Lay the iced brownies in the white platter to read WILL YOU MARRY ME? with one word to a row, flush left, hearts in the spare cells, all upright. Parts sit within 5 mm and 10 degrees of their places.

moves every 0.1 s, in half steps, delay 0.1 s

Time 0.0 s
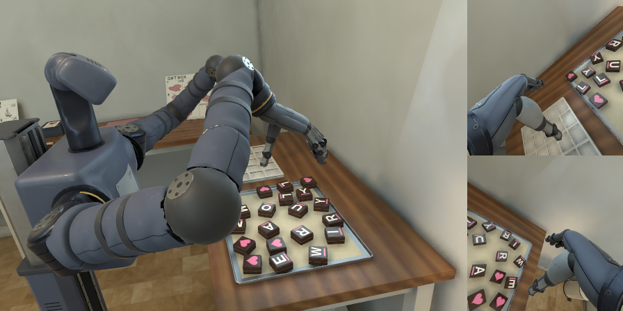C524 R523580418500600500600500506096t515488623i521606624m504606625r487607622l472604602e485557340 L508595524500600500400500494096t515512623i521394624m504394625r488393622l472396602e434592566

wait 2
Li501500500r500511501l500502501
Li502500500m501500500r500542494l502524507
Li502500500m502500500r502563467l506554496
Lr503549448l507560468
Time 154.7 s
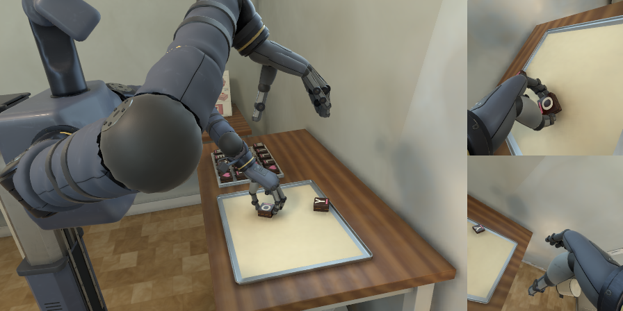C524 R520549401500600500600500506096t515488623i521606624m504606625r487607622l472604602e478530326 L510644470500600500408500540040t515481624i523426625m506425625r490460563l479461557e455580553

Li500502500l500499499
Lr500499499l500499499
L500498500
L500488500
L500474502500498500500t500496499i500503499m500503499
L499462508500494500500
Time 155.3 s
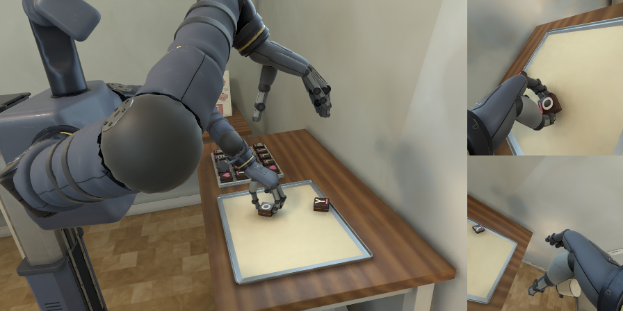C524 R521549401500600500600500506096t515488623i521606624m504606625r487607622l472604602e478530326 L510642470500600500408500540039t515480624i523426625m506426625r490459561l478460555e455580553

L497456518500490500500
L497456544500474500500e478472523
L494466574500458502500e460474530
L491480600500442502500e445480535
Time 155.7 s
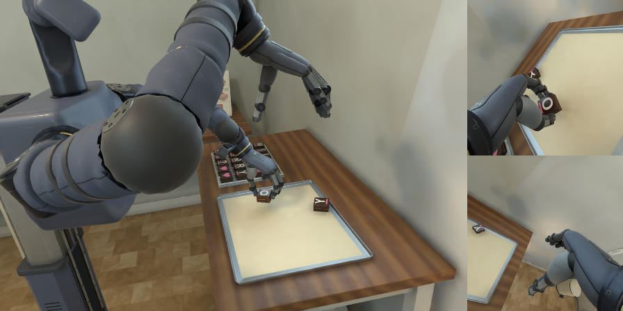C524 R521549401500600500600500506096t515488623i521606624m504606625r487607622l472604602e478530326 L510633477500600500403500525038t515480624i524427625m507427625r490459561l478460555e453575556

L490492618500432500500e440484532
L489498626500428500500e438484530
L489500626502426500500e445484525
L489500626502426500500e452484518
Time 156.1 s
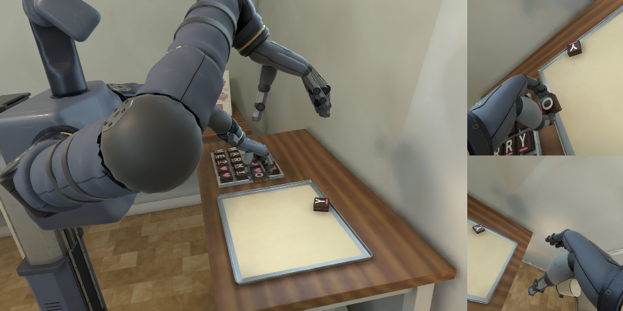C524 R520549402500600500600500506096t515488623i521606624m504606625r487607622l472604602e478530326 L507632503500600499403500474038t515480624i524427625m507427625r490459561l478460555e439571563

L491500626502426500500e459484515
L490502628502426500500
L488502628500424500500
L489500626500426500500
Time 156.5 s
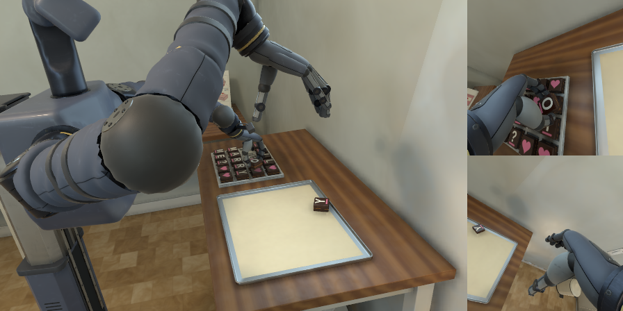C524 R520549401500600500600500506096t515488623i521606624m504606625r487607622l472604602e478530326 L504632531500600500432500426038t515480624i524428625m507427625r490459561l478460555e429568567

L489502626502426502500
L489504624502428502500
L490506618502432500500
L493506602502440500500
